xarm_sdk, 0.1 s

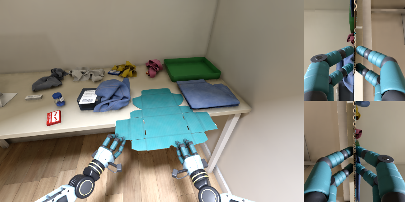R 508 -200 780, 99 13 0, 0 0 100, 0, tips 19 -6 130, 19 6 130, -19 6 130, -19 -6 130. L 575 61 781, 82 -58 0, 0 0 -100, 3, tips 19 10 129, 19 -8 127, -19 -9 128, -19 9 128. Base. Head -9 38. Camera 138 -14 1323, 78 -12 -62, -15 -99 0
right.set_servo_cartesian([507.6, -200.3, 780.4, 90.0, 0.2, 97.2])
right.set_gripper_position(0)
right.move_thumb(18.6, -5.6, 129.6)
right.move_index(18.6, 6.3, 130.3)
right.move_middle(-18.6, 6.1, 130.3)
right.move_ring(-18.6, -5.8, 130.1)
left.set_servo_cartesian([574.7, 60.8, 781.2, -89.8, 0.0, -125.4])
left.set_gripper_position(21)
left.move_thumb(18.6, 10.5, 128.6)
left.move_index(18.6, -8.4, 127.5)
left.move_middle(-18.6, -8.6, 127.5)
left.move_ring(-18.6, 8.6, 127.7)
base.move(0.0, 0.0, 0.0)
head.move(-8.9, 38.0)

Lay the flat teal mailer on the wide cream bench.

right.set_servo_cartesian([507.3, -199.9, 780.6, 90.0, 0.1, 97.4])
right.move_thumb(18.6, 22.2, 109.9)
right.move_index(18.6, -34.0, 92.9)
right.move_middle(-18.6, -34.9, 93.3)
right.move_ring(-18.6, 34.4, 93.6)
left.set_servo_cartesian([580.0, 57.4, 781.3, -90.0, 0.0, -125.3])
left.set_gripper_position(133)
left.move_thumb(18.6, 17.2, 131.3)
left.move_index(18.6, -19.0, 131.8)
left.move_middle(-18.6, -19.2, 131.8)
left.move_ring(-18.6, 19.3, 132.0)
base.move(0.1, 0.0, 0.0)
